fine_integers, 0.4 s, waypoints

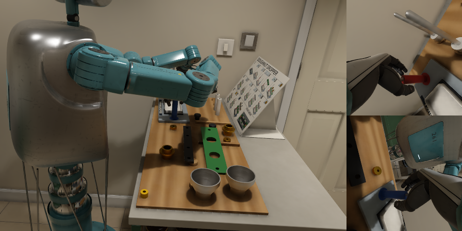R 471 -12 102, 8 47 -88, -98 17 0, 43, tips 15 18 124, 21 76 125, 4 76 125. L 593 213 104, -39 23 -89, -50 -87 -1, 43, tips 15 -18 124, 21 -76 126, 4 -76 125. Base. Camera -124 -943 532, 49 77 -41, 86 -51 7
47111,-1174,10241,-17511,20853,4455,4301,1459,1763,12420,2094,7567,12526,359,7560,12502,59313,21280,10351,-28410,7507,6813,4301,1468,-1764,12444,2119,-7579,12552,431,-7551,12525,0,0,0

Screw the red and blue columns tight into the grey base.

47250,-1143,10146,-17513,20851,4440,3835,1559,2263,12420,2094,7167,12526,459,7160,12502,59318,21279,10165,-28407,7507,6816,3810,1468,-2264,12444,2119,-7079,12552,431,-7151,12525,-3,-6,-1
